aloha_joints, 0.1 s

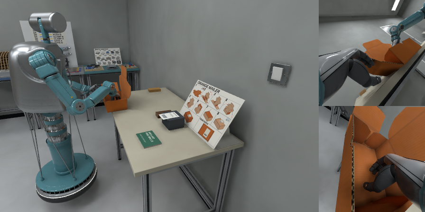R joints 29 13 -38 100 -148 72 167, 460 -26 797, 1 0 -100, 58 82 0, 40, tips 15 21 124, 20 77 125, 4 76 125. L joints -19 40 -8 96 -11 47 39, 376 239 831, 65 -59 -47, -33 33 -88, 44, tips 15 -19 124, 21 -76 125, 4 -79 126. Torso joints 299. Base. Camera 309 -1383 1366, 33 86 -40, 93 -36 1
[-0.330, 0.699, -0.142, 1.676, -0.187, 0.825, 0.674, 0.45, 0.015, -0.019, 0.124, 0.021, -0.076, 0.125, 0.004, -0.079, 0.126, 0.511, 0.224, -0.659, 1.737, -2.576, 1.257, 2.907, 0.42, 0.015, 0.021, 0.124, 0.020, 0.077, 0.125, 0.004, 0.076, 0.125, 0.299, 0.000, 0.000, 0.000]

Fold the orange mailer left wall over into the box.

[-0.254, 0.816, -0.213, 1.747, -0.213, 0.781, 0.780, 0.51, 0.015, -0.016, 0.124, 0.021, -0.077, 0.125, 0.004, -0.082, 0.126, 0.506, 0.225, -0.665, 1.722, -2.574, 1.257, 2.901, 0.44, 0.016, 0.019, 0.124, 0.021, 0.076, 0.125, 0.004, 0.076, 0.126, 0.299, 0.000, 0.000, 0.000]
